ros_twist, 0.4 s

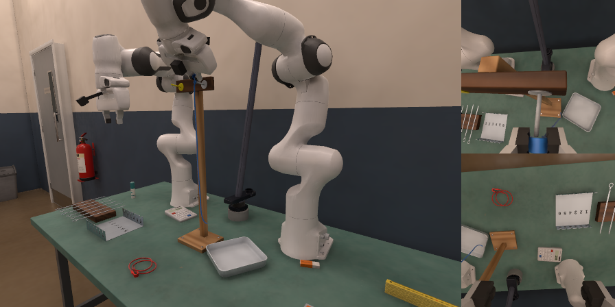R 483 -156 482, 0 0 -100, 0 -100 0, 80. L 321 111 620, -65 -26 -71, -13 96 -23, 15. Camera 861 780 515, -71 -68 -17, -69 72 -2

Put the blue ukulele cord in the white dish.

right_twist: {linear: {x: 0.000, y: 0.000, z: 0.000}, angular: {x: 0.00, y: 0.00, z: 0.00}}
right_gripper: {position: 0.080}
left_twist: {linear: {x: 0.026, y: 0.044, z: -0.005}, angular: {x: 0.00, y: 0.00, z: 0.00}}
left_gripper: {position: 0.000}
